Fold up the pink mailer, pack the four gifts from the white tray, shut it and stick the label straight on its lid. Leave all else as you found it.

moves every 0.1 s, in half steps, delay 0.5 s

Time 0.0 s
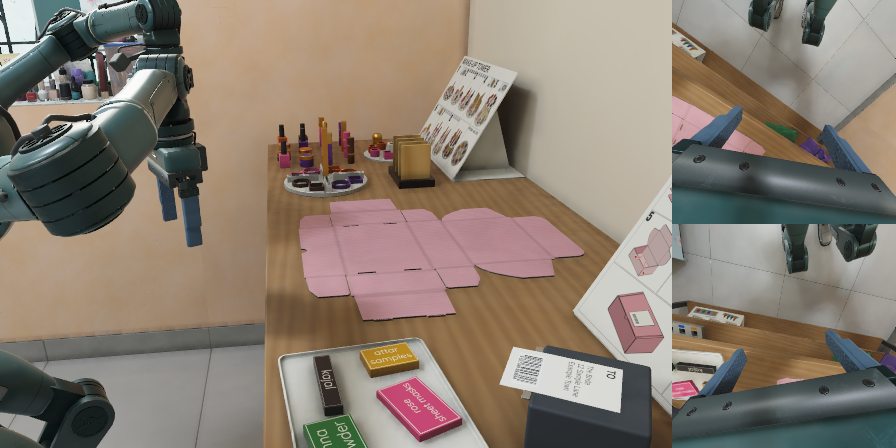C522 R441583453499600500449499586110e441539379 L423564526501600499448501586110e364520573

hold
B502502495
B507508483
B513517466
B518523452
B522527443
B524529440
B524528442
B521524449
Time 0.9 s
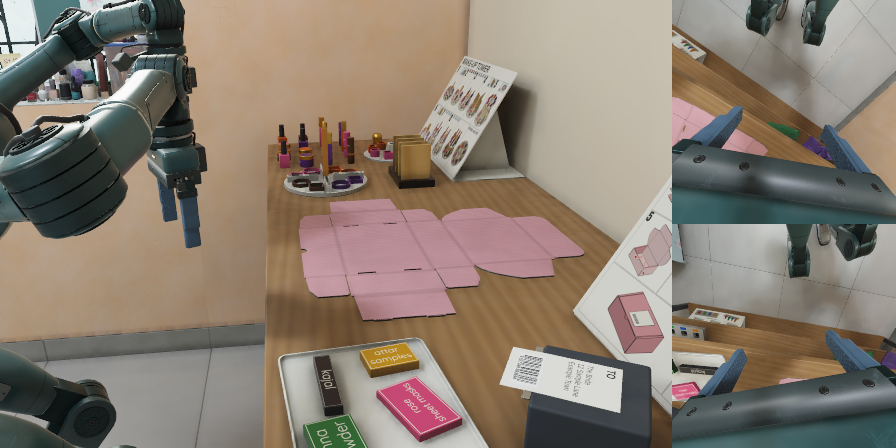C522 R441583452499600500452499588110e439539378 L426564526501600500451501587110e367520574

B515519460
B509512475
hold
hold
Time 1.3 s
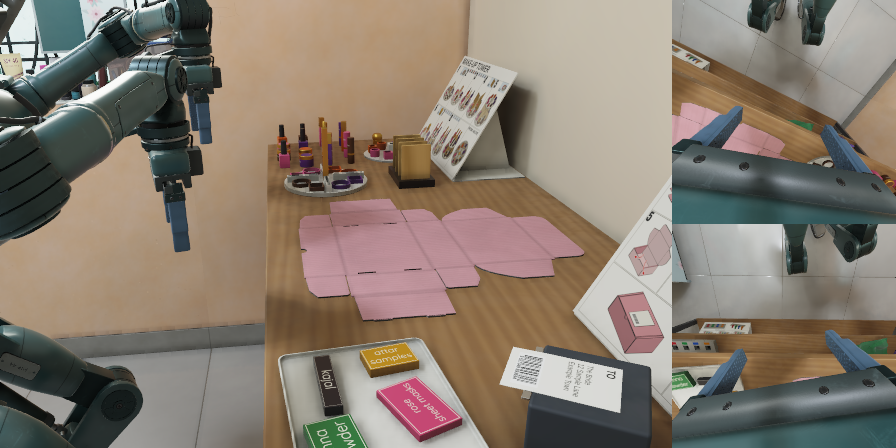C522 R440583450499600500468499595110e426539377 L438564525500600499467501595110e387520582

hold
hold
hold
hold
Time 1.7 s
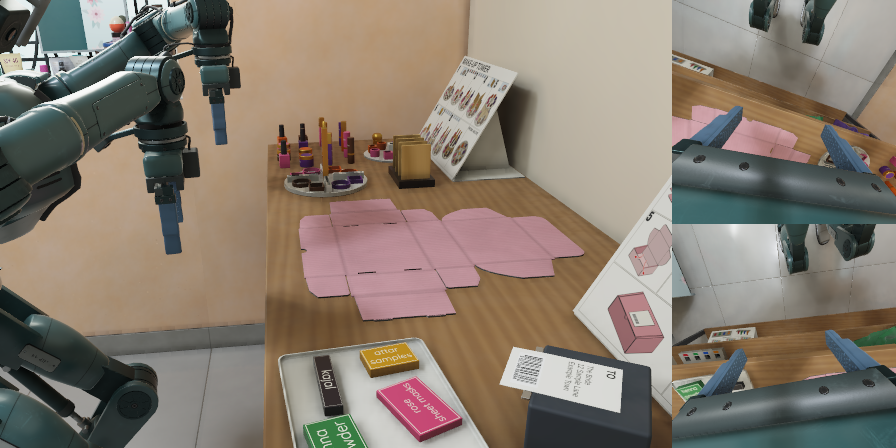C522 R440583449499600500478500598110e416539378 L445564524500600499478501597110e403520586

R539500504502544490486 L531508521503544488486
R581498510506590480473 L563516542509590476473
R595498512512606477500 L575522550515604474500e497528528
R594498510516606477470 L574520548520604471468e494522527
R594498510521604478500 L572518549527604472500e494524527
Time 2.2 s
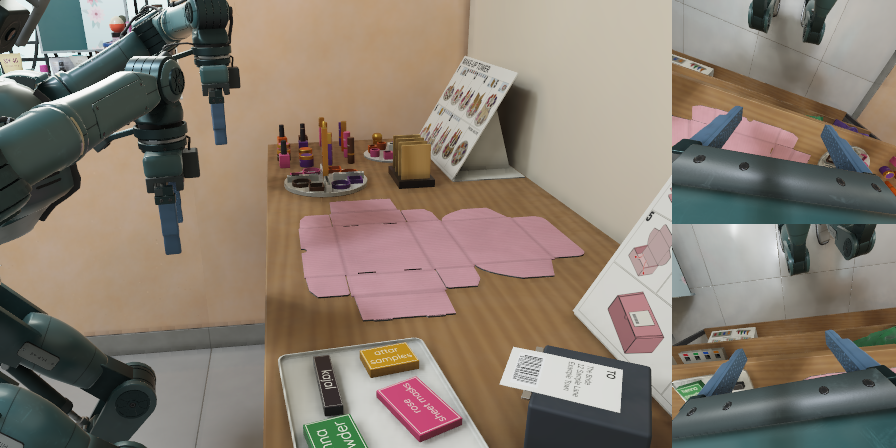C522 R440583448499600500478499597110e417539378 L445564524500600499477501597110e403520586

R595498512525604478474 L573520550532602474472e494524525
R595498512532604479500 L575522550537600475500e493524523
R594498510537602479479 L574520548543600474476e492520521
R596498509540600478500 L574518548550598475500
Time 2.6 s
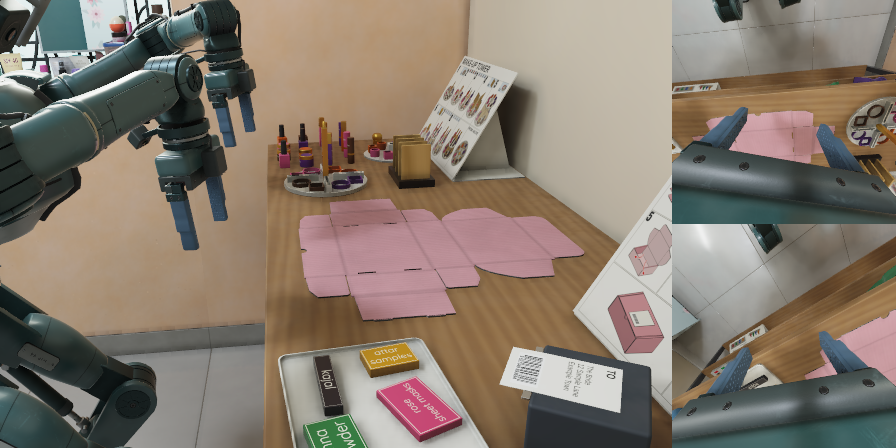C522 R451583450509600502521497598094e419539380 L454566530512599501520497598097e403525590

R594498510543598479482e521500523 L574518548555592475481
R595498512548596481500e522500525 L575520550559590476500
R595498512553594481481e522504525 L575520550563586478482
R599502510557592481500 L578522551569582478500
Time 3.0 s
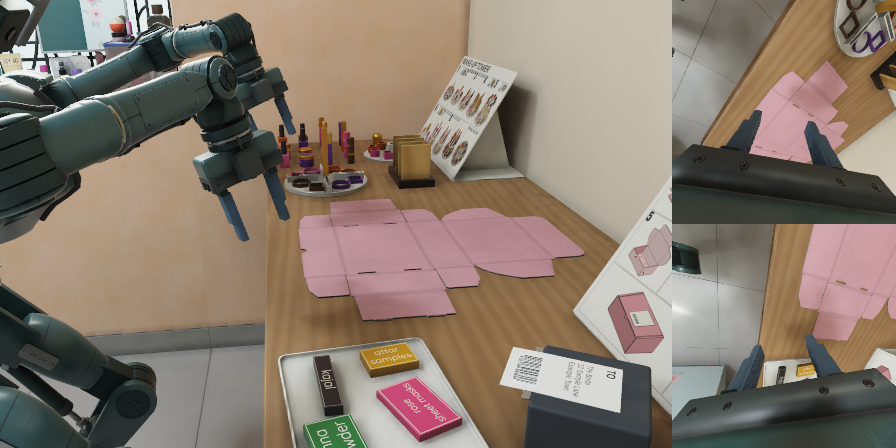C522 R472582452527596503582476552058e423538385 L470571541534594504579469553061e402530595

R603506511560586482481 L582526551571578477480
R603514511558576483500 L587534548570568480500e512520492
R603522509553566485500 L589540546564558482500e522520481
R599538506541546488500 L589548537549540487500
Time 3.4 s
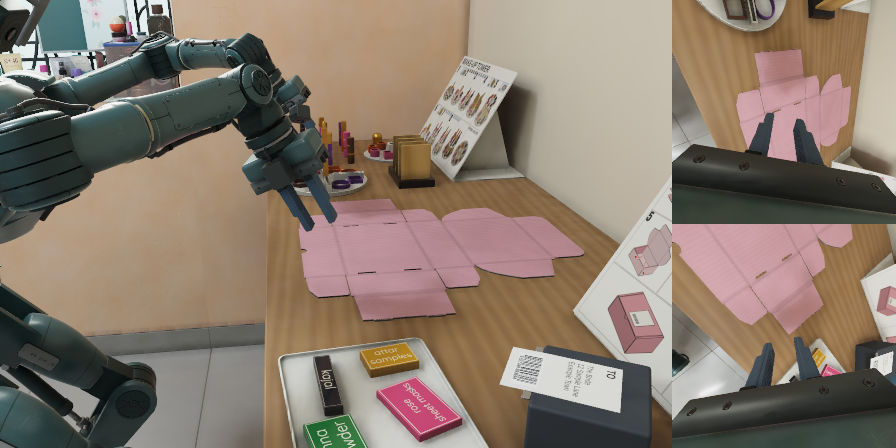C522 R492582455544590505587459473029e428538390 L486575551554584507582449474029e401534599

R595550506525528491500 L588556531531524491500
R589558502511514495500 L585562523514512496500
R580560502 L579560519
R548540500 L550538508
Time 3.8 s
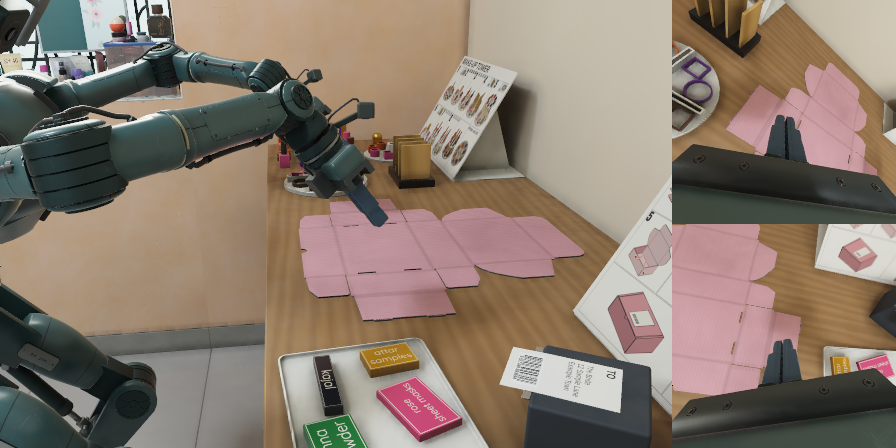C522 R517584457560579507536481409000e435542397 L506582564573568509533476409000e402539599

R517514499 L518514501
hold
hold
hold
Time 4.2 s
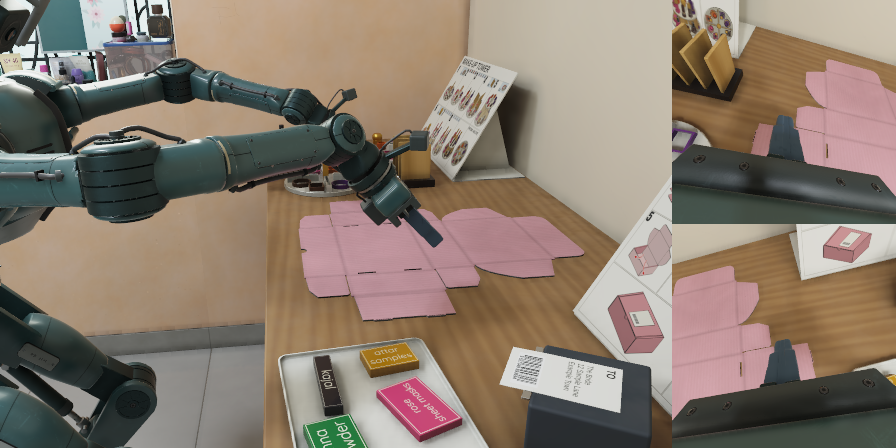C522 R538594458566575507511500401000e442549409 L525594571579561509511500401000e411548590

R500502500 L500498500
hold
L500498500
hold
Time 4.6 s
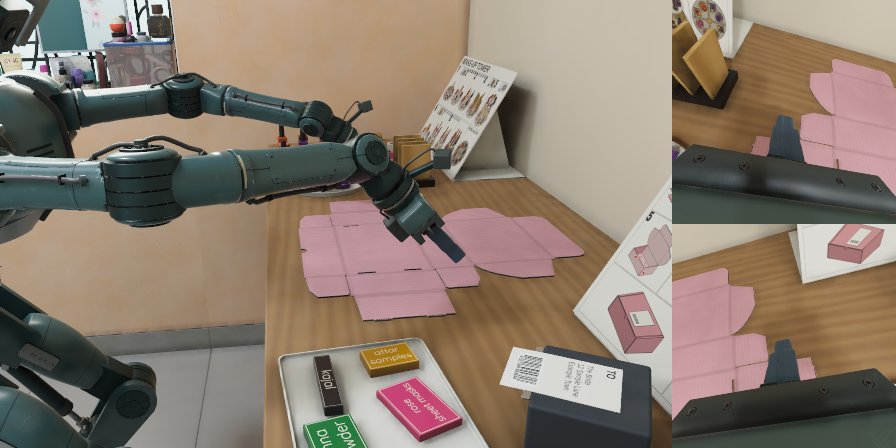C522 R544599458567574507511500401000e444552415 L531599573579561509511500401000e415554583

hold
hold
R503512501 L502510499
R505534502502500499500 L509530500
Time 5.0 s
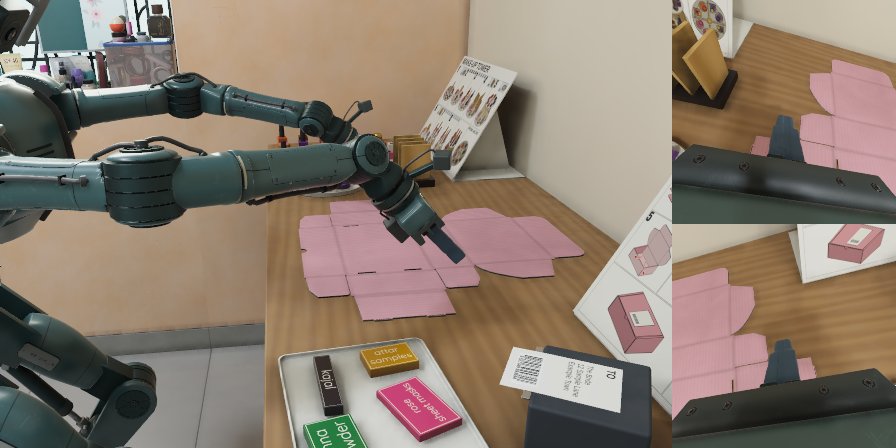C522 R544599458567574507511500401000e444553415 L531599573579560509511500401000e415553584

R507550501501500497500 L513546501502500499500
R507554501 L514552502
R507552501500500496500 L514550502
R507554501 L516550502
R505546502 L513542501
R503528501499500498500 L506524499499500498500
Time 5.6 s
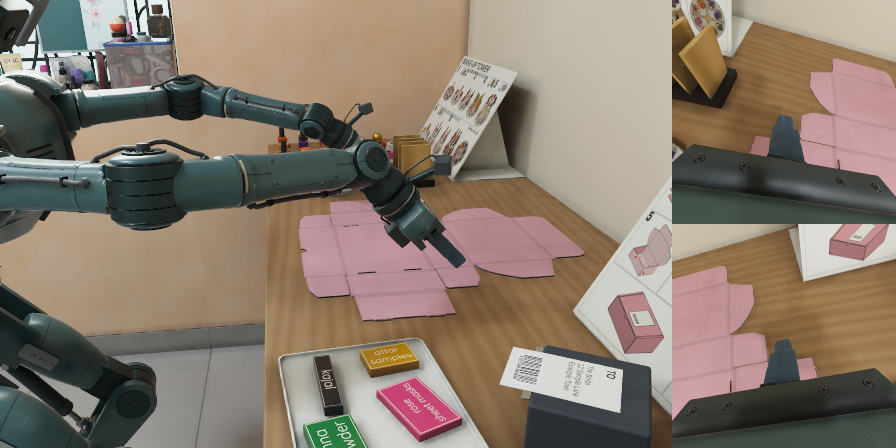C522 R545602459567574508511500401000e444554415 L532601573579560509512500401000e416555582

R500518500 L503510501
L503512501
L503514501
R500516500
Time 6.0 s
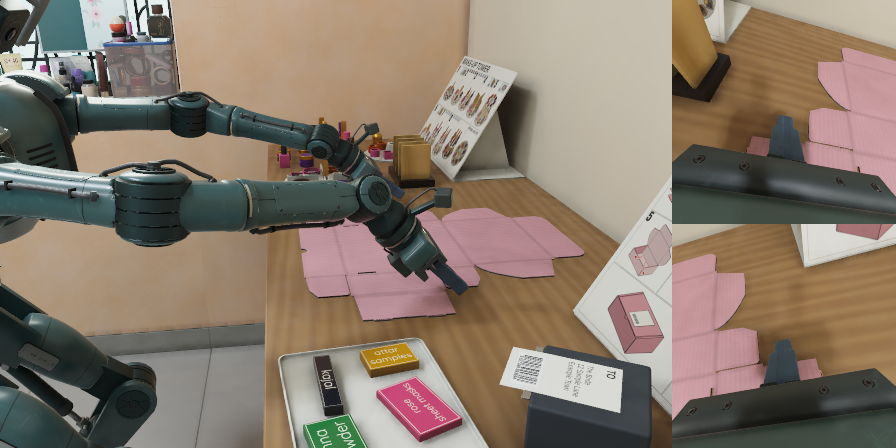C522 R546613459569572508511500401000e445560417 L534611573579560510512501401000e418564575

hold
hold
R497516499 L498514501
R488516497 L488514499
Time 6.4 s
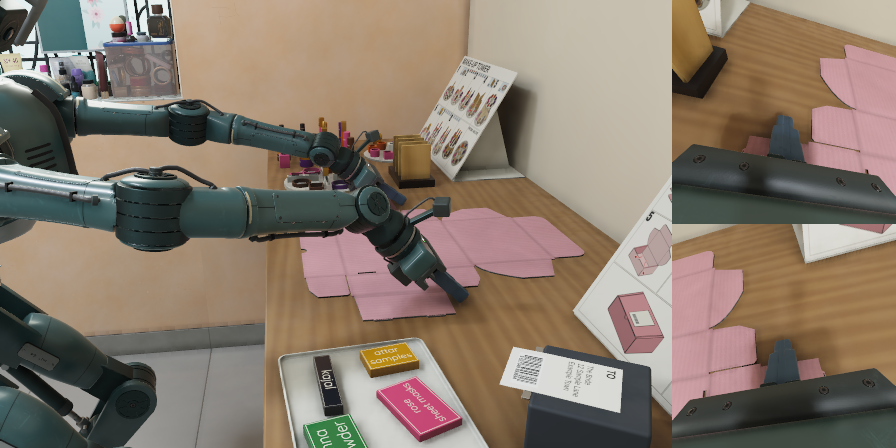C522 R547616459570571508511500401000e445562418 L535615573580559509512500401000e419566572

R478516495 L479514496
R468514492 L469514494
R465514491 L468516492
R464512492 L465516491
R460512489 L458518490501500506500
R453512488 L449518488
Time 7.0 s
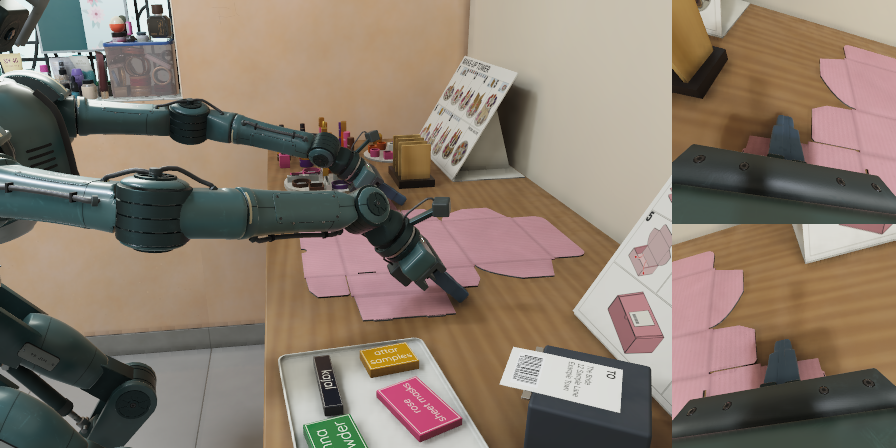C522 R546616459571570508511500401000e445562417 L535615573581558509511500401000e418566575

R446512487 L440518488
R443512486 L437520487
R441512487 L439520486
R441512487 L439520486
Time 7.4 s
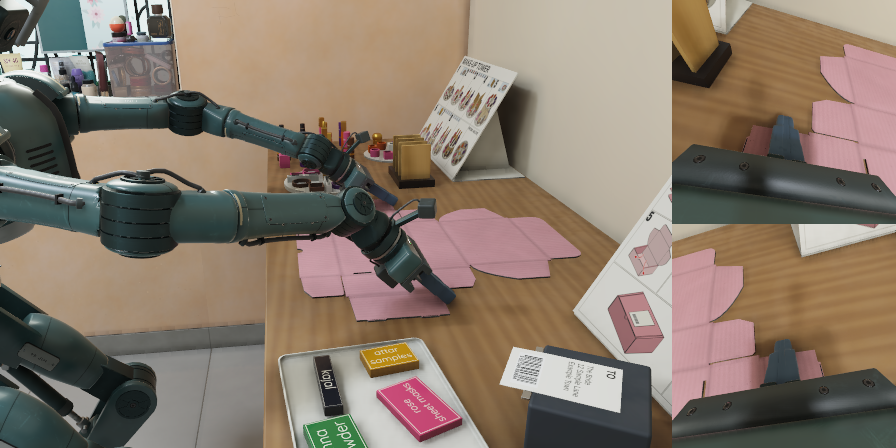C522 R540616458570571508511500401000e443561410 L530615572581558509512500401000e415562583

R441514487 L437522487
R443514486 L437522487
R442514484 L437522487
R441512485 L437522487
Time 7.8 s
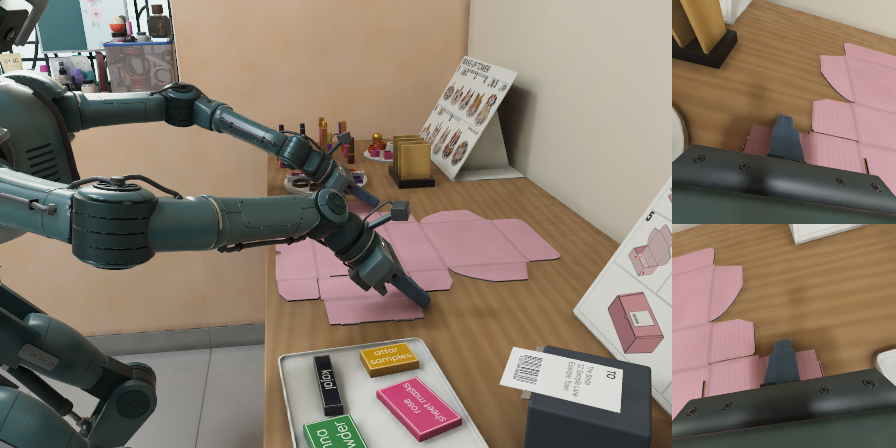C522 R530616455570571508511500401000e438560401 L519615569581558510512501401000e409560593

R443512486 L440522488
R449510488 L444522488
R457510491 L449520490
R465510491 L459520492
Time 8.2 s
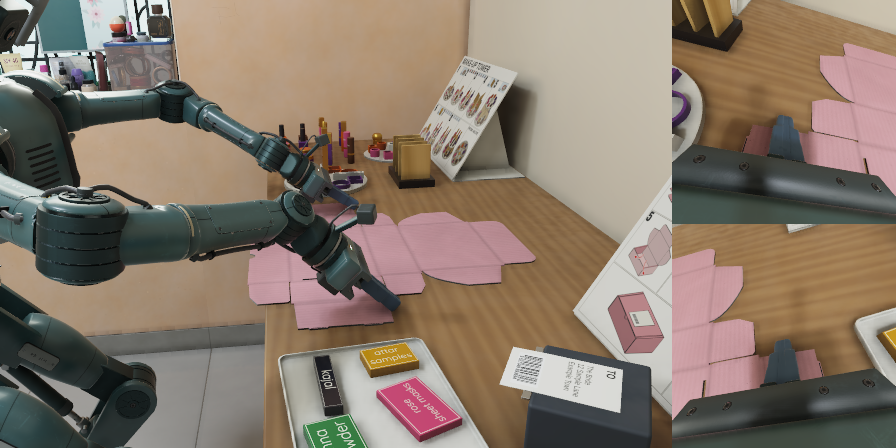C522 R518615453571570508511500401000e433560392 L507615567581558510512501401000e403559601

R471510493 L466520493
R473510494 L469518494
R478508495 L472516495
R488510497
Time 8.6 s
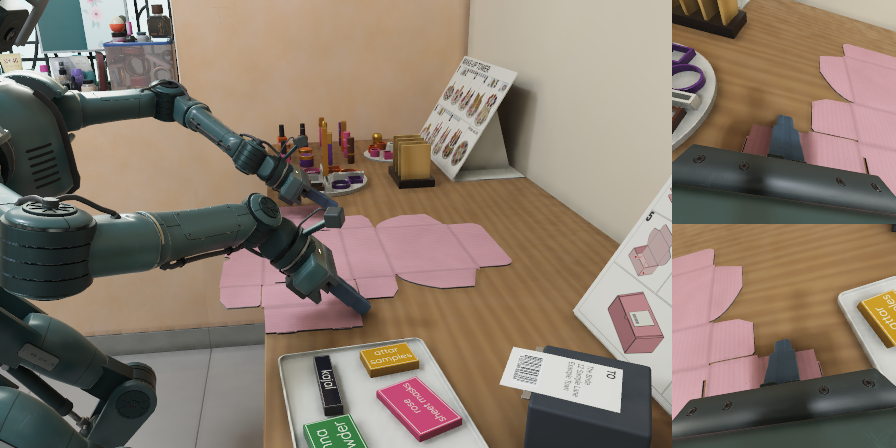C522 R507615450570571508511500401000e427560385 L496615564581557510512500401000e398560606

R495510498
hold
hold
R496486502500500504513 L470488487495502509500
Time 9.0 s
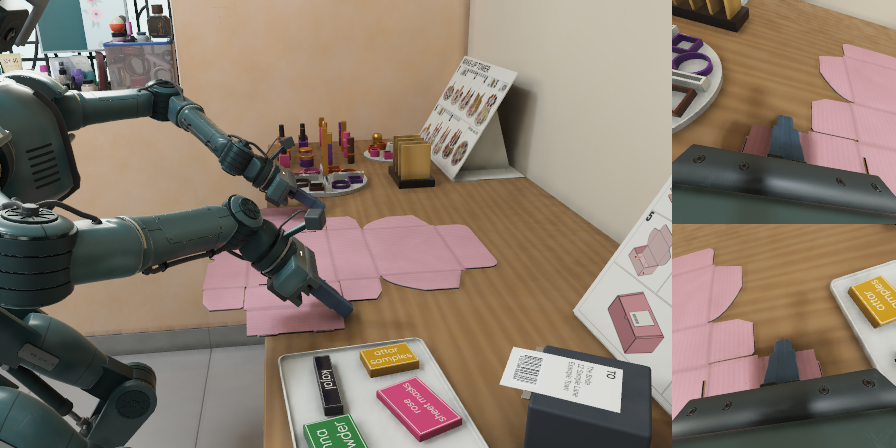C522 R501615449570571508511500401000e424560382 L490615563581557510512500401000e395560609

R493464508499500507526 L444464473491504515500
R487460525499500512500 L430462457486506517500
R481478546498500521532 L422484443481508522500
R479492560497500528500 L419500438478510523500
R473498567496500530527 L419500436478510523500
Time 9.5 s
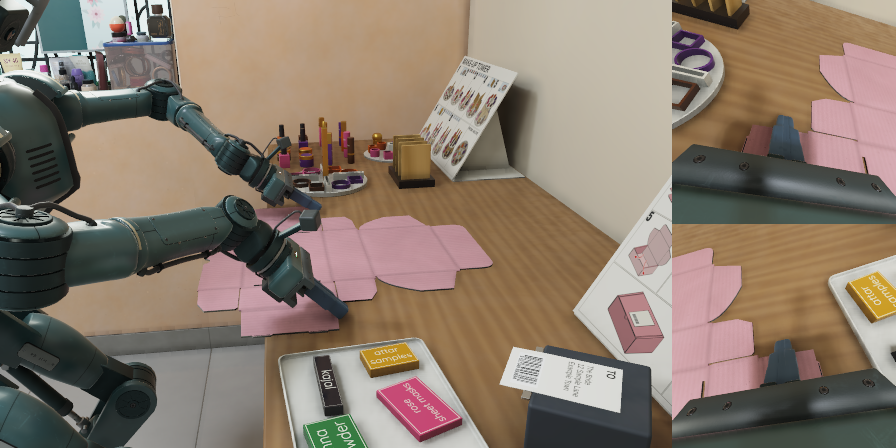C522 R499615448570571508511500401000e423560381 L488615563581558510512500401000e394560609

R471500568496500530500 L419500438478510523500
R473502567496500530523 L419500438478510523500
R474500569497500532500e541480567 L419502436476510524500e493490503
R472500570497500532518 L419502436476510524500e496494502
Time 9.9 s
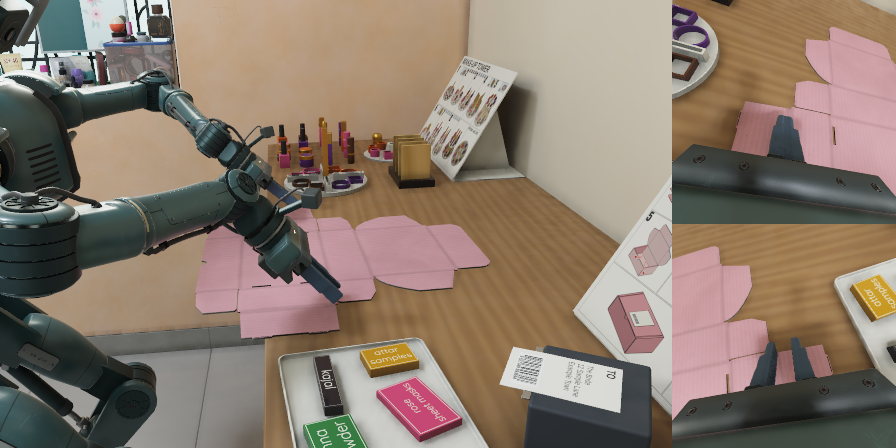C522 R496609454563578507511500401025e426557385 L474609553573569500508491401000e390554613

R471500568496500530500 L419500436478510523500
R471502568496500530517 L419504438477510521500
R471502568498500529500 L429518440474510511500
R473504567498500529512 L442536445475506498500
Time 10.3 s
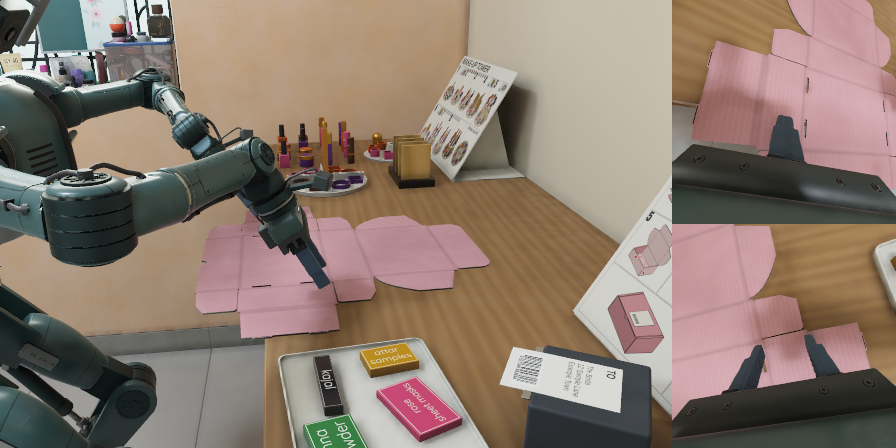C522 R491609468543590505511500401061e436555398 L456609540560578482503475403000e388554615

R480510553497500523500 L470552458478502481500e480594505
R484518538499500518500 L497564473480498470500e464614503
R490524522499500512500 L515554485485496472500
R496530511 L533532490493496484500
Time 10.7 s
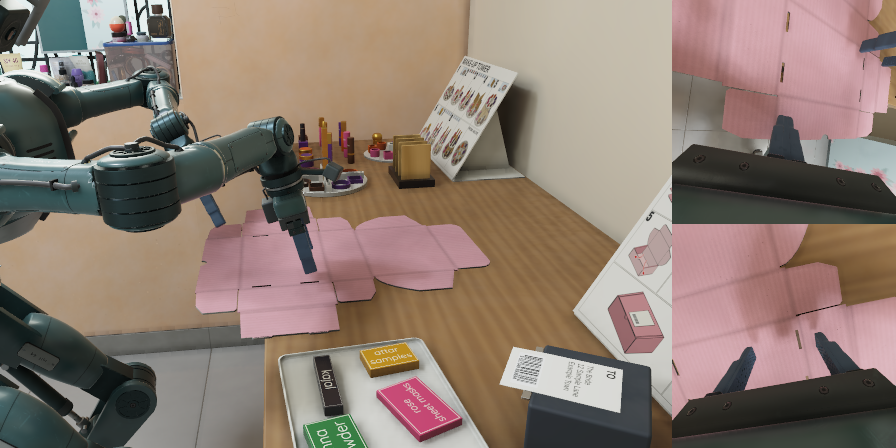C522 R484609483520598502512500401088e444552414 L438609525544582463502459409000e387554615

R501534502 L535516495
R502534499
R500524500 L504500500
R499524498
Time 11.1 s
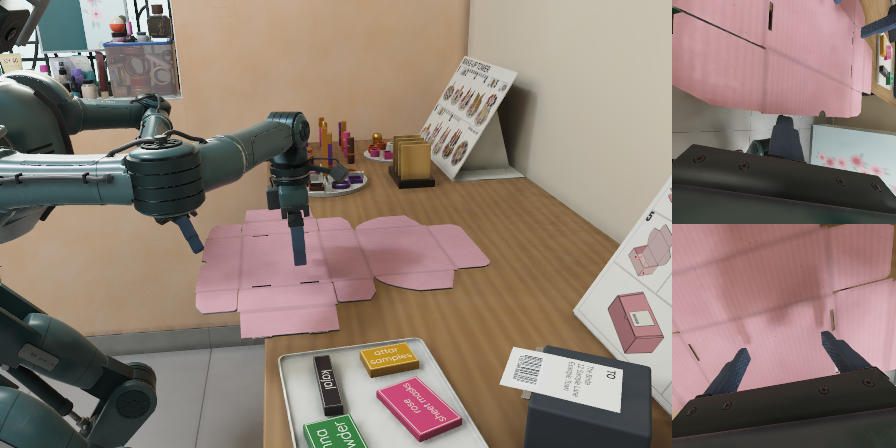C522 R479611495502600500512500401100e447554427 L431620516551569450494444417000e383572616

hold
L503502501
hold
L503488503498502501500
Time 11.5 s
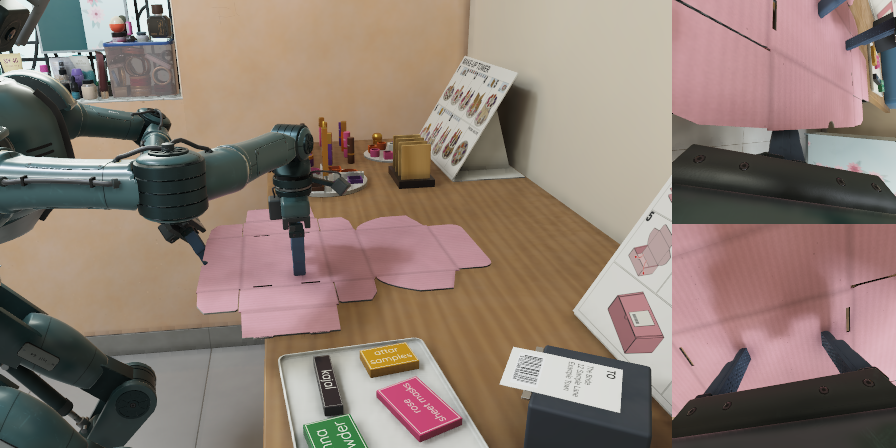C522 R479617497500600501512501401099e447557429 L436625514557564448491442419000e383578614

L506462504496502500500
L512442503495502502500
L521436504
L530438504498502505500
L537444505500504509500
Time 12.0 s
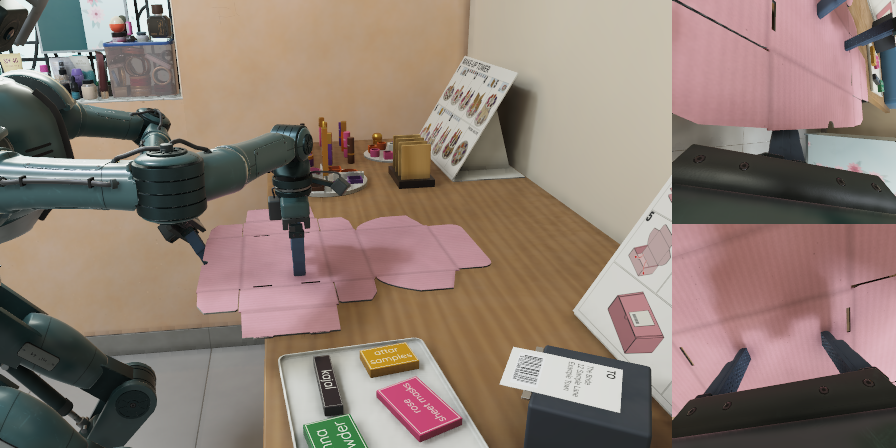C522 R479617497500600501512501401099e447557429 L436624514557564448491442419000e383578614

L546452506499506513500
L553458505499506518500
L559466504497506519500
L566482505497506519500
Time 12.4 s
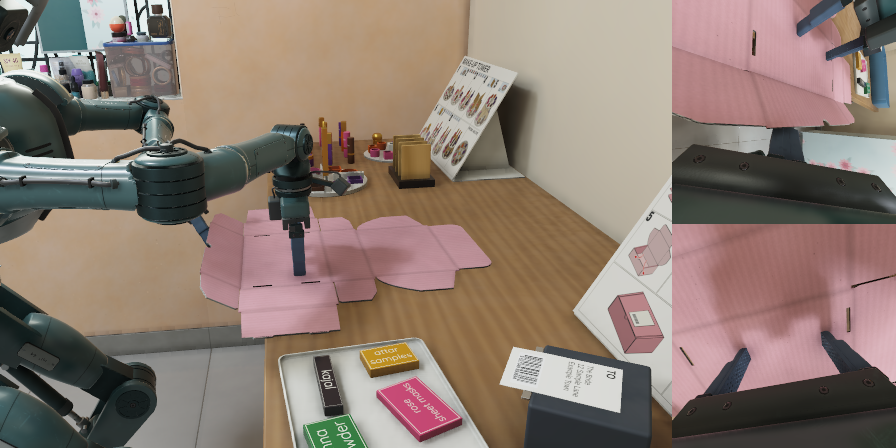C522 R479617497500600501511501401099e447557429 L439613515555563445491440421000e384570616

L567500507498506516500
L567510507498506514500
L551516506498504510500
L528510503
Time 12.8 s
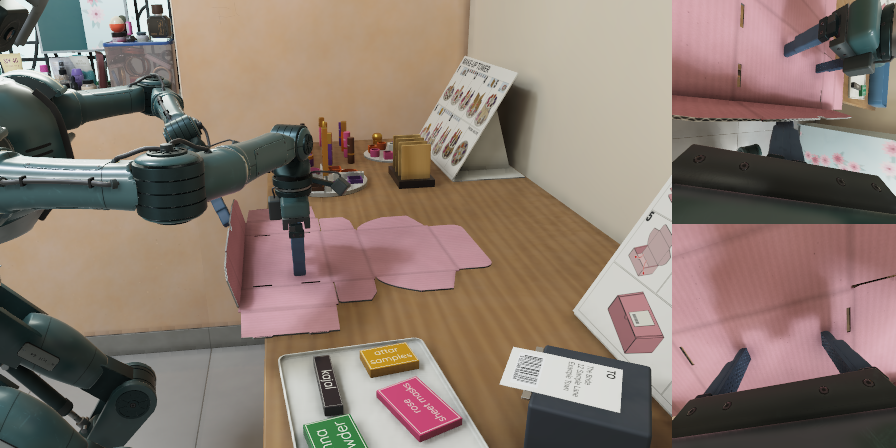C522 R479617497501600501511501401099e447557429 L448603516545569443495438421000e388558614

L512504501500500500500
hold
hold
hold
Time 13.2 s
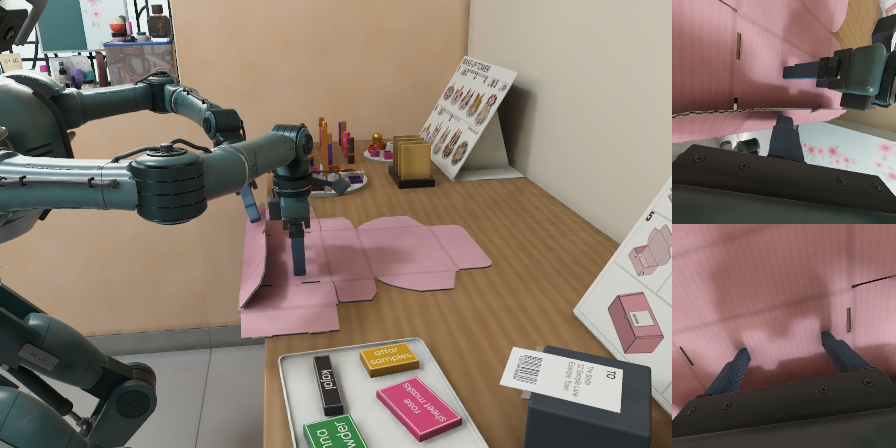C522 R479617497501600501511501401099e447557429 L461604517533573440499437423000e395555609

hold
hold
hold
hold
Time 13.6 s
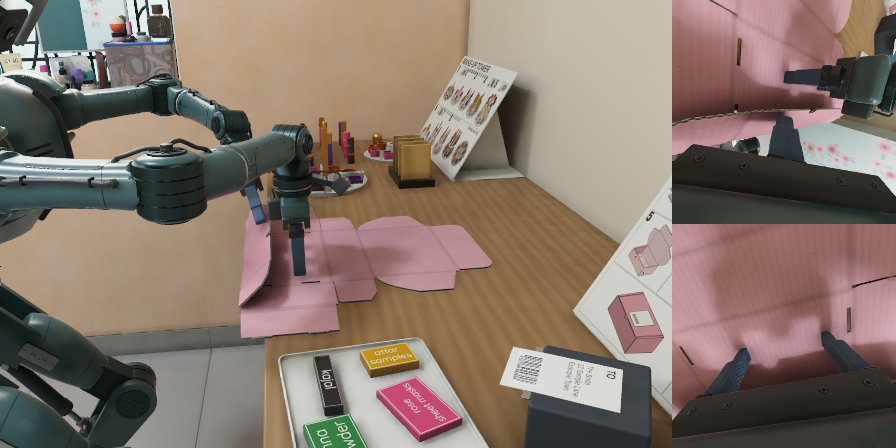C522 R479617497501600501511501401099e447557429 L462604518531573439499436423000e397557608

hold
L507502501
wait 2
L494490505500498500500
L466470513502498504500e476470520
L446456522507494516500
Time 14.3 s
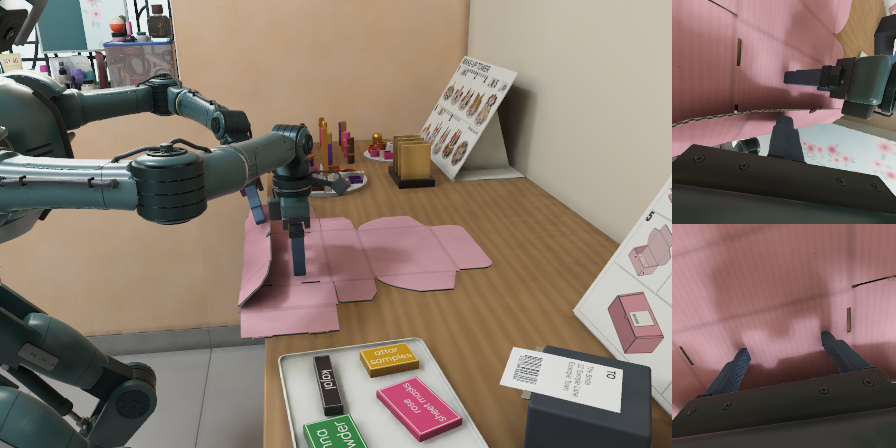C522 R479617497501600501511501401099e447557429 L462605518531573440499436423000e397557608

L437454526514486535500
L453464521514486535500
L476484511506494519500
hold
L500504500501500502500
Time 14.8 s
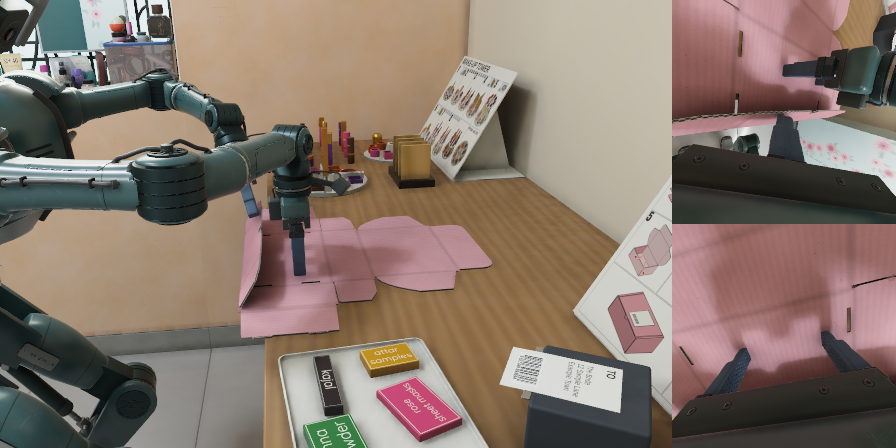C522 R479617497501600501511501401099e447557429 L457600519530575441502437422000e394554610

L502502499
hold
hold
hold
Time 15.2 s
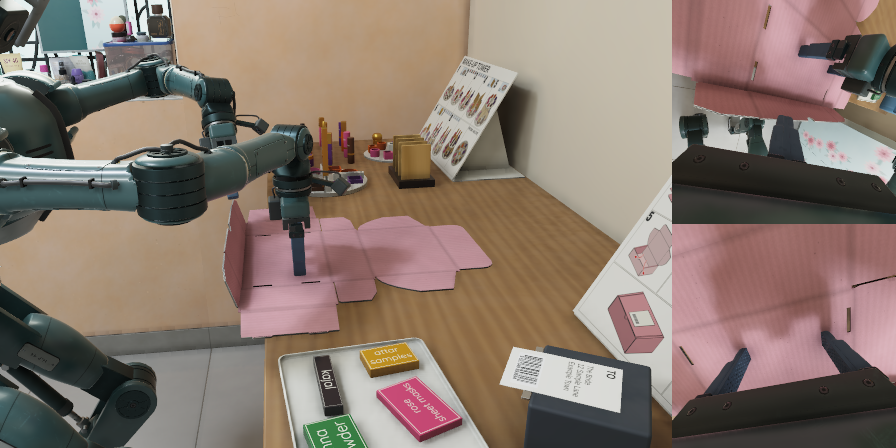C522 R479617497501600501511501401099e447557429 L449594523520583447519444419000e392546611

L504504500
L504506500
hold
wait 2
R502488490500500500489 L518490501508474523514
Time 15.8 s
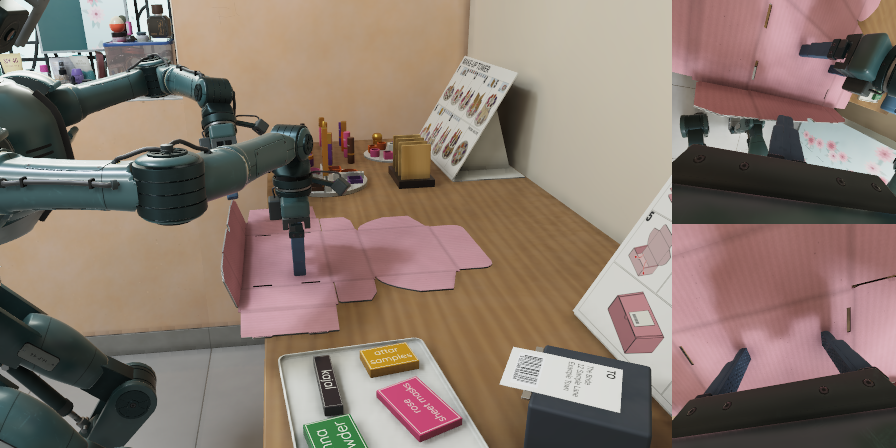C522 R479617497501600501511501401099e447557429 L449594522519583448519445419000e392546611

R506454480504500500476 L530480499517446543528
R520438462515502495500 L533474496523436547500e550438436
R530448445524506494475 L531476497523434542531e546440431
R535458436526506495500 L533484496525430537500e542450427
R537462435526506495481 L532494492526428532522e540460423
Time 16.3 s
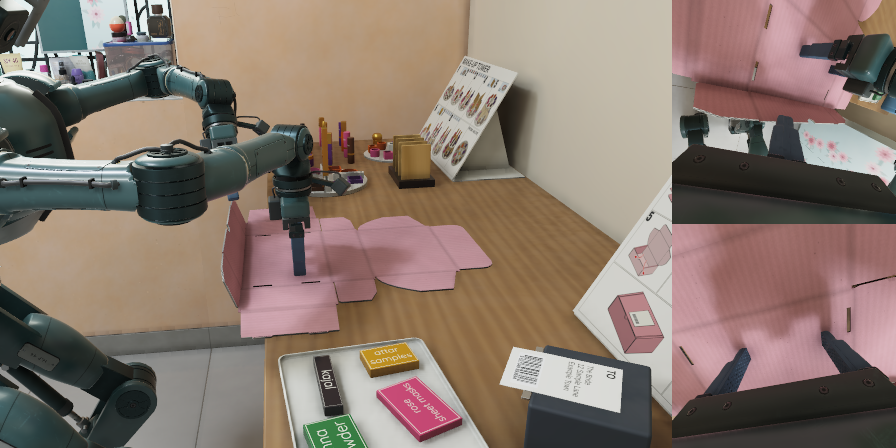C522 R479617497501600501511501401099e447557429 L449594522519583448519445419000e392547610

R537460435525506493500 L531504486527426525500e537466417
R538462437525504493484 L530518480526424519511e535476416
R543470444525502493500 L529538476525428511500e534492419
R550476449524500494483 L525556478522434505500e531508427
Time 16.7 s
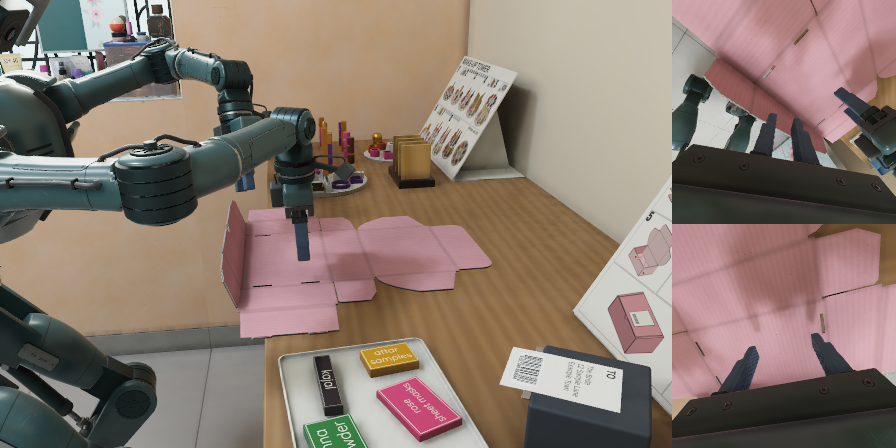C522 R483606489503599511509510401069e445554418 L456589522509594467568470433026e402535598

R554482458523498492500 L516572486514458502500e524522452
R558486463522496490484 L506580495505482502500e517532479
R561488466519494489500 L502576499
R560488467519494489484 L499570498
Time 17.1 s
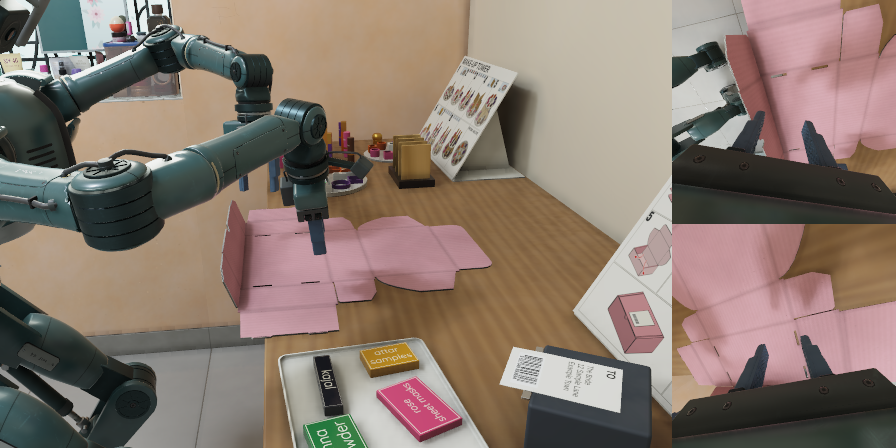C522 R491597475509595530506529405042e439554402 L463590519501599489597497478055e411528580

R560488467521496488500 L499554498
R556490468519496489500 L500538500
R533494481510498493500 L500518500
R511498495 L500512500500500500500
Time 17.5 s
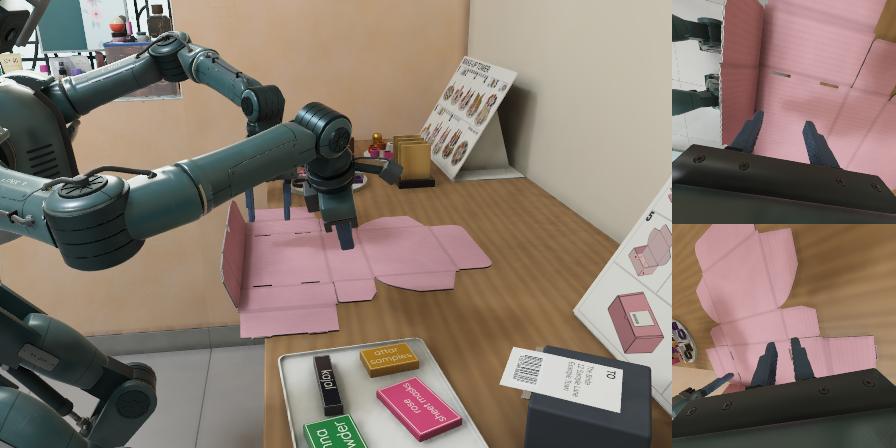C522 R503593465514588546509545411016e436557397 L466605516499600500599501511055e416532569

hold
R502502499500500500500
hold
hold
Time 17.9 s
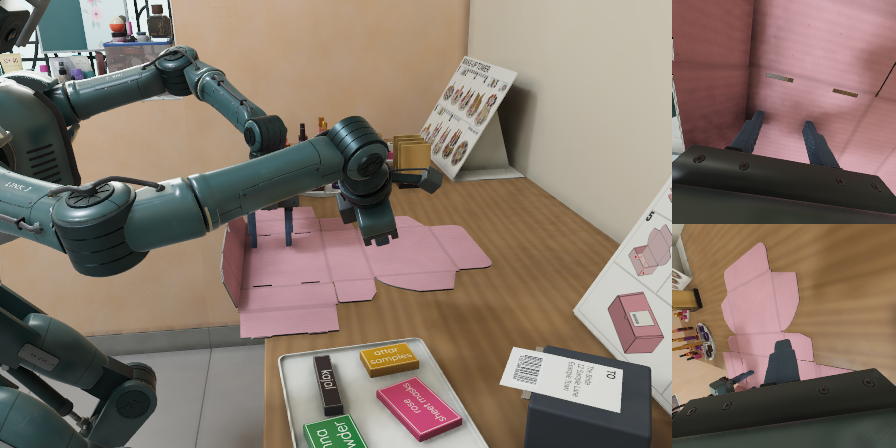C522 R515591458518579558516556419000e437559399 L466616516499600500599501511055e418538569

L501512502502500490500
L501510502504500479500
L501510502504500474500e490470507
L501512502503500472500
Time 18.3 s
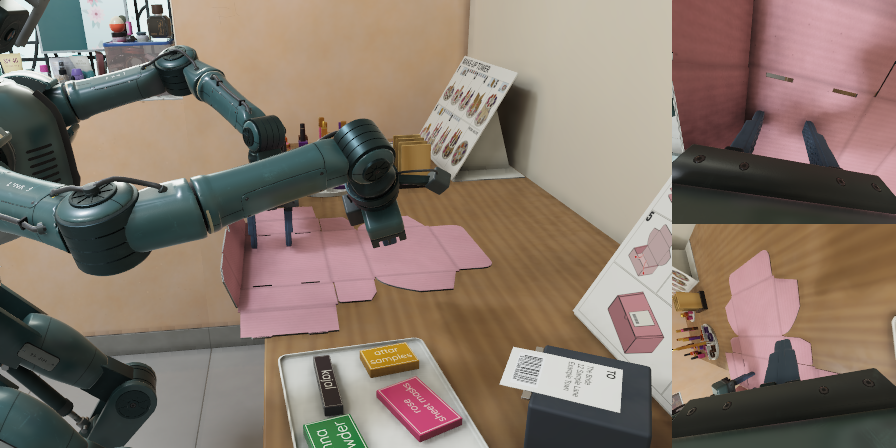C522 R517590457519577560518558420000e438559399 L466616516500600500599500511055e418538569

L501512502503500472500
R503504501 L502512504504500474500
L502512504504500474500
L502512504505500476500
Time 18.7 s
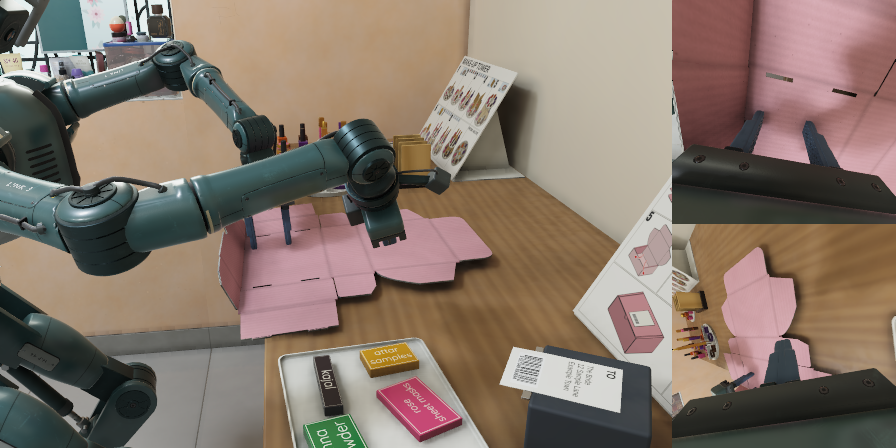C522 R517590457519577561518558420000e438559399 L466616515511599501599489511055e417536570

L503512503502500486500
hold
hold
R506534524520496504500
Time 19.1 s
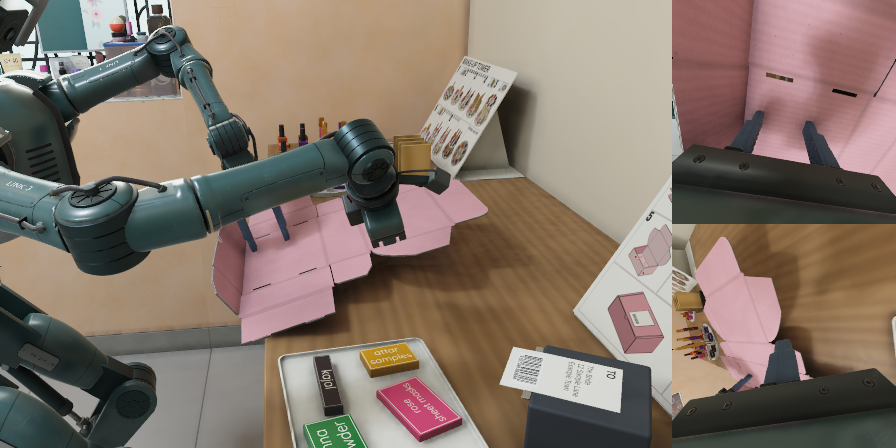C522 R517590457519577561518558420000e438559399 L466615515531595503594468511056e415529571

R510566546539492509500
R511570550533492509500
R510552546517496503500
R510540546509498500500
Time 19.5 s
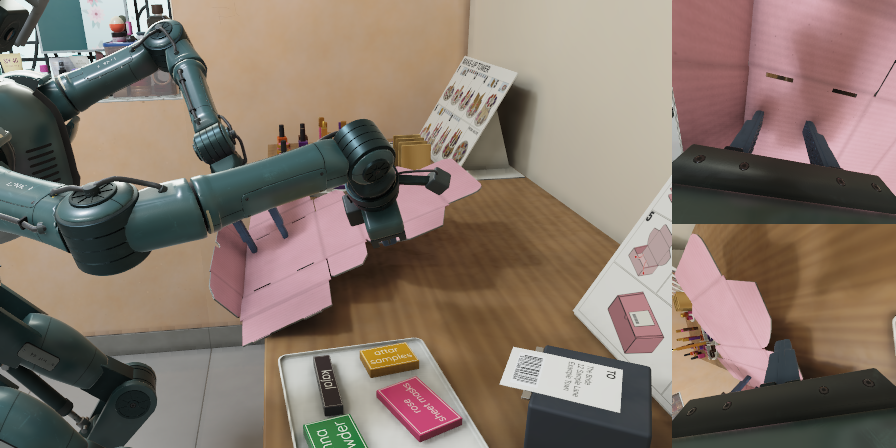C522 R517590457519577560518558420000e438559400 L466615515540592504591460511056e414526570

R509538544
R508538542
R508534538 L504514505501500502500
R506522524 L504514505499500513500
